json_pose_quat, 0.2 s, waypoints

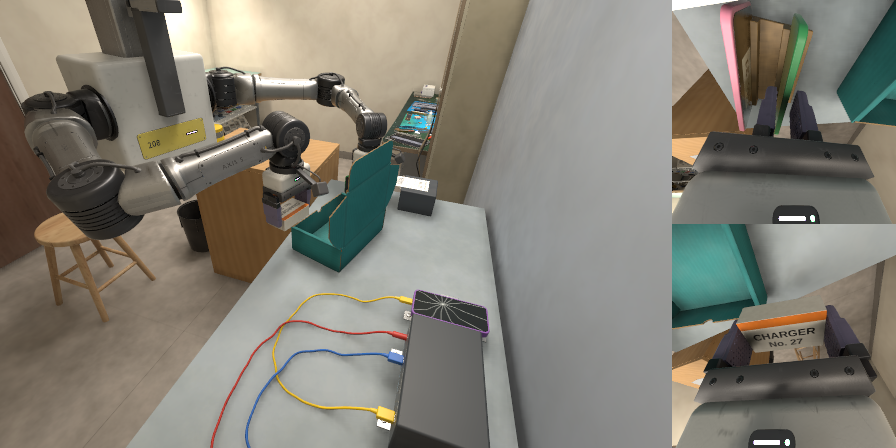R 555 -66 959, 0 0 -100, -4 -100 0, 85. L 562 314 885, 0 0 -100, -6 -100 0, 20. Base. Camera 938 -526 1336, -40 72 -57, 85 52 5
{"right": {"position": [0.555, -0.066, 0.959], "rotation": [0.002, 1.000, -0.021, 0.000], "gripper": 0.085}, "left": {"position": [0.562, 0.314, 0.885], "rotation": [0.000, -1.000, 0.028, 0.002], "gripper": 0.020}, "base": [0.000, 0.000, 0.000]}

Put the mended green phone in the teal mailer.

{"right": {"position": [0.556, -0.066, 0.959], "gripper": 0.082}, "left": {"position": [0.562, 0.315, 0.873], "rotation": [0.000, -1.000, 0.029, 0.002]}}
